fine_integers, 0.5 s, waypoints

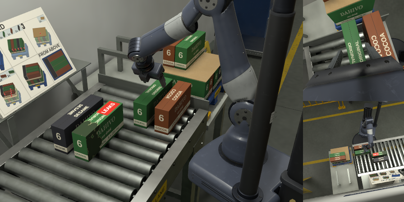R 493 3 1014, 19 -53 -83, -94 -33 0, 72. Base. Camera -423 886 1699, 62 -59 -52, -69 -73 0
49268,265,101373,22168,-15719,6811,7195,0,0,0

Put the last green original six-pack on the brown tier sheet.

49183,326,95811,22179,-15718,6815,7195,0,-4,1
